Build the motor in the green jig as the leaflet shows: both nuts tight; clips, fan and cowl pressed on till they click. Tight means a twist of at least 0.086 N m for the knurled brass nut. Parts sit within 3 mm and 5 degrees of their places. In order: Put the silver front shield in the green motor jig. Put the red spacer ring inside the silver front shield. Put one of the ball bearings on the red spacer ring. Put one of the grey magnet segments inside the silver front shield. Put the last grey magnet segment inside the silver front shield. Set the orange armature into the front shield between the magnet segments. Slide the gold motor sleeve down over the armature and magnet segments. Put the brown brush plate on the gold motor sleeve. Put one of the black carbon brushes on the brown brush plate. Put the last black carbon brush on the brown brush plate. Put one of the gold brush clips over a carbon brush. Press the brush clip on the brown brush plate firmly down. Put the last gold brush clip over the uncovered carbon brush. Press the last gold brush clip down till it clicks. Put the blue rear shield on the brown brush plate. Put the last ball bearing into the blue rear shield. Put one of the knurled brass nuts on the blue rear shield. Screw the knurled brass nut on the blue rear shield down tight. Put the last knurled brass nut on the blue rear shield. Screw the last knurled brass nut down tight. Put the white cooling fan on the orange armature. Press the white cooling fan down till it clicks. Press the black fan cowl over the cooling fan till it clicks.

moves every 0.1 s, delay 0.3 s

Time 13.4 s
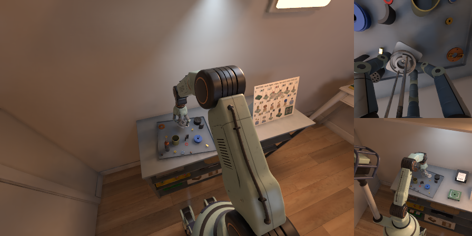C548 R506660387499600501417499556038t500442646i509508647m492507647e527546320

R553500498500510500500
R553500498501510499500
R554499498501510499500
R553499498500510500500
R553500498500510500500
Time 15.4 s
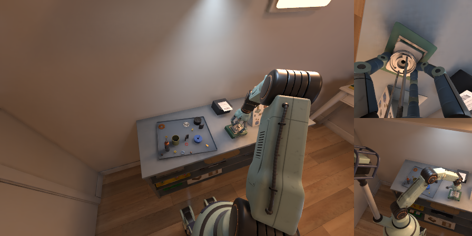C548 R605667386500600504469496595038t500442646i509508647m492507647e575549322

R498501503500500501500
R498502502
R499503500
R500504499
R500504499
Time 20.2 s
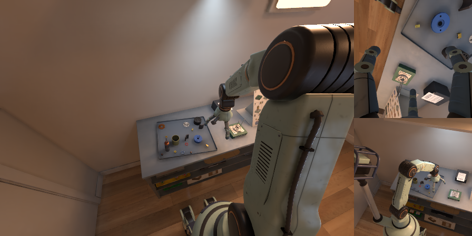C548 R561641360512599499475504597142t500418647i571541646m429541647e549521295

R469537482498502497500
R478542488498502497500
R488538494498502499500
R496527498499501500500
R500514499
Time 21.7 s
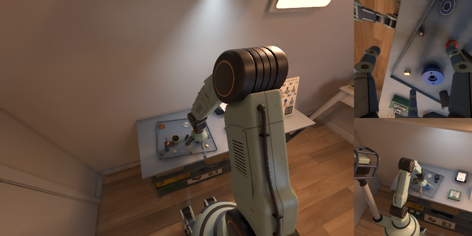C548 R536670346520598493481511598142t500418647i571541646m429541647e535532309

R509500498
R512500497
R511500497
R507494498i497499501
R503488499
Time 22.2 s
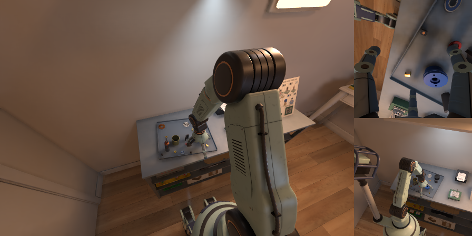C548 R538671345519598493481510598142t500418647i573542646m429541647e535533310

R500484500
R500485500
R500491500i501500500
hold
hold
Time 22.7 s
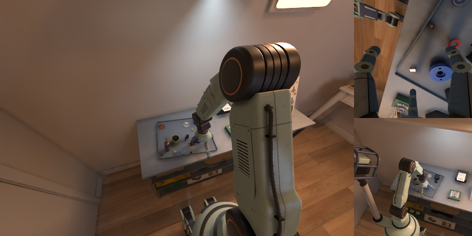C548 R542667344519598493481510598142t500418647i570541647m429541647e538529306

R500500500
R499500500t500506500i495497500m505497500
R494500502501496501500t500512500i489494500m510494500
R487500504501490503500t500512500m510495500
R478500507501483506500t500509500i491495499m509495499
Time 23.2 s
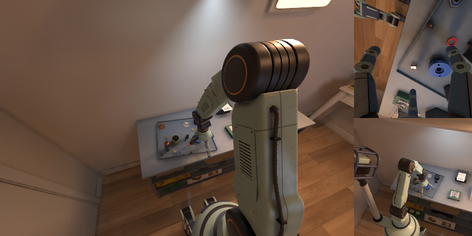C548 R542664344520598493481510598142t500418647i571541647m429541647e538528305

R471500511501478508500t500506500i491495500m509495500
R467500513501475510500t500505500i491494500m509495500
R466501512500474510500t500505500i490494500m510494500
R473509510500478508500t500506500i490494500m509494500
R481518507500485506500t500507500i490495500m509494500
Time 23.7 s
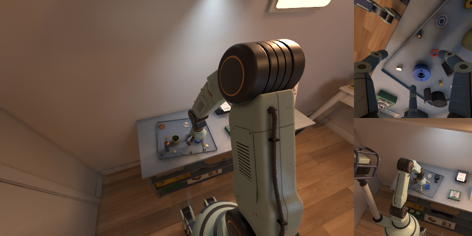C548 R531664348511599499454506589113t500434647i555532647m445532647e536528304

R490520504500492504500t500508500i490494500m510494500
R497517502t500509500i490494496m510495496
R500510500t500509500i490494492m511494492
Rt500508500i488493487m511494487
Rt500511495i490494490m510494490
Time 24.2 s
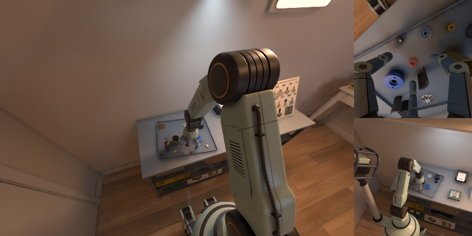C548 R519671352500600500430500571084t500445647i541523647m459523647e532533309

Rt500512491i491495493m509495493
Rt500512489i493496498m508496498
Rt500513490i495497499m504498499
Rm503498500
Rt500507497
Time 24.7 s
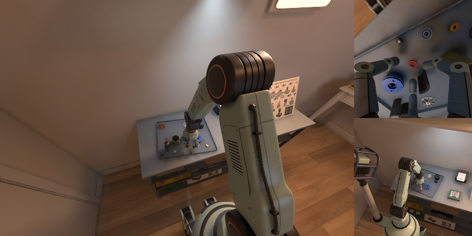C548 R519673352500600501430500572047t500462640i524514633m475514633e532534311

Rt500505499
Rt500495503i497499499m503498499
Rt500499501i491495495m509495495
Rt500503499i500500501m499500500
Ri503501501m497502501
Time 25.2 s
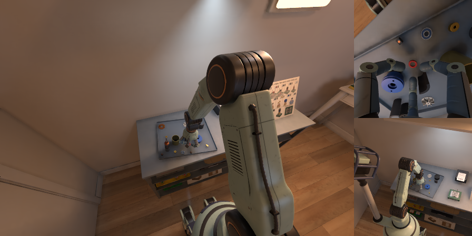C548 R519673352500600501430499572032t500475633i521512633m480512633e532534311

hold
Rt500501500
hold
hold
hold
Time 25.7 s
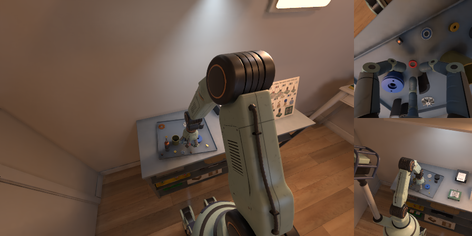C548 R519673352500600501430499572031t500476632i520511632m480512632e532534311

R501509500
R501517500
R500517501
R500512500
R500507500500500500500
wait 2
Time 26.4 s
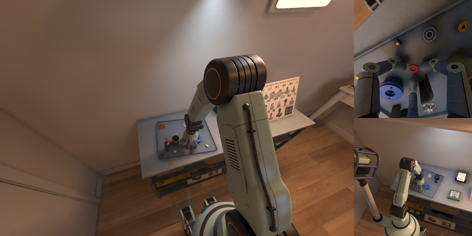C548 R520678352500600500430500572031t500476633i521511632m480512632e531538314

R500502500t500505501i496498501m504498501
R500501500
Rm504498501
Rt500503500i496498500m504497500
Rt500503500i496498500m504497500
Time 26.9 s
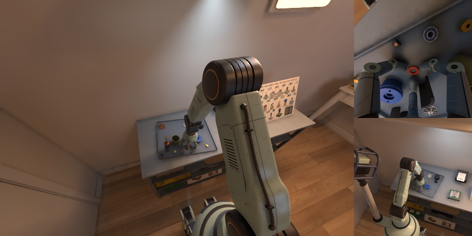C548 R520680352500600500430500572027t500479632i519510632m481511632e531539315

Rt500503500i496498500m504497500
Rt500501500i498499500m502499500
Rt500500499i498499498m502499498
Rt500502498i496498497m504498497
R500501499
R500496499
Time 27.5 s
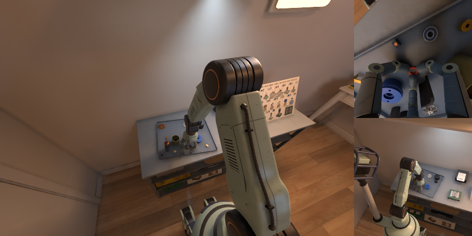C548 R520679352500600500430500572017t500484632i514508633m486508633e531539315

R500490500
R500487500
R500488500
R500493500
hold
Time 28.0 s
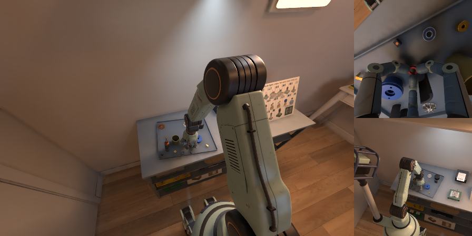C548 R520677352500600500430500572016t500484632i514508631m486508632e531537314

hold
R501489500500501500500
R503477501500503500500
R508464502500505500500
R515455505499506500500
